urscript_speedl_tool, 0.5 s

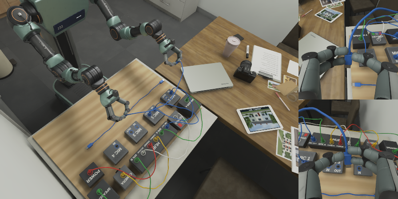R -48 787 393, 62 53 -58, -59 -18 -79, 7, tips 0 -15 129, 12 7 130, -12 12 130. L 223 791 745, 63 55 -55, -71 11 -70, 7, tips 0 14 129, 12 -7 130, -12 -12 130. Base. Camera 1006, 7 84 53, 100 -8 0

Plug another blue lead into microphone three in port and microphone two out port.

speedl(in_tool([0.101, -0.085, 0.090, 0.12, 0.18, 0.26]), a=5) # right
rq_move(255) # right
set_thumb([0.000, 0.000, 0.000]) # right
set_index([0.000, 0.000, 0.000]) # right
set_middle([0.000, 0.000, 0.000]) # right
speedl(in_tool([0.083, -0.084, 0.088, 0.10, 0.20, -0.24]), a=5) # left
rq_move(255) # left
set_thumb([0.000, 0.000, 0.000]) # left
set_index([0.000, 0.000, 0.000]) # left
set_middle([0.000, 0.000, 0.000]) # left
set_base([0.000, 0.000, 0.000])
